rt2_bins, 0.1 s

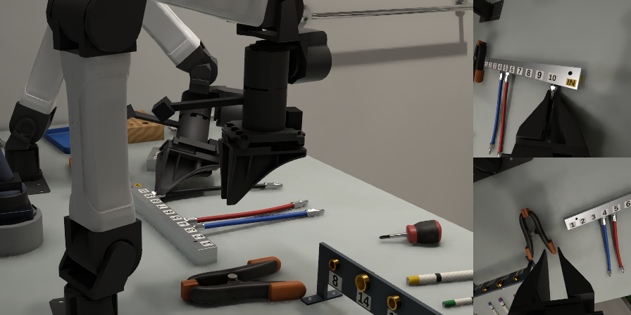R 266 -210 920, -2 0 -100, 8 100 0, 21. L 262 98 821, -32 -56 -76, -10 82 -57, 11. Camera -97 -1124 1278, 36 88 -30, 93 -37 2

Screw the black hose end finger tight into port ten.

0 128 128 128 128 128 128 184 128 127 128 128 128 128 169
